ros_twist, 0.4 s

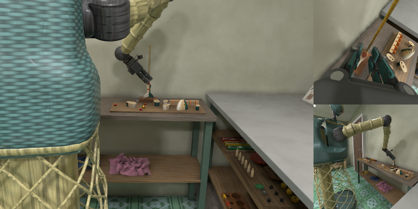R 850 -374 146, 27 -67 -70, -93 -36 -1, 27. Base. Camera -826 -316 463, 96 -7 -28, -6 -100 3

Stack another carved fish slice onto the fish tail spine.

twist: {linear: {x: -0.102, y: 0.066, z: 0.050}, angular: {x: 0.03, y: 0.01, z: 0.20}}
gripper: {position: 0.030}
cmd_vel: {linear: {x: 0.000, y: 0.000}, angular: {z: -0.002}}
